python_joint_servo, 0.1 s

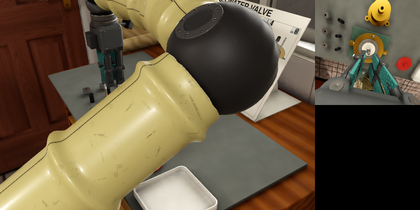R joints 125 28 75 101 -60 -87 -92, 674 0 1028, 1 1 -100, -34 -94 -1, 19. Torso joints 455. Camera 197 -589 1405, 63 57 -53, 65 -76 -5
arm.servo_j([2.178, 0.492, 1.309, 1.769, -1.047, -1.512, -1.600])
arm.gripper.move(0.019)
torso.move(0.455)

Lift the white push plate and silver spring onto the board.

arm.servo_j([2.174, 0.492, 1.306, 1.772, -1.049, -1.507, -1.598])
